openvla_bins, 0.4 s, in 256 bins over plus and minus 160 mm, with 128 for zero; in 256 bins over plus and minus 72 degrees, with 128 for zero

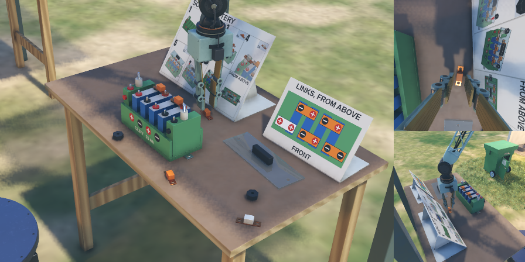R 34 -100 1845, -3 84 54, 89 -22 41, 31. Base. Camera 1787, 3 -83 -55

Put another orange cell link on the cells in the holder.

128 141 137 128 129 129 45 128 128 128
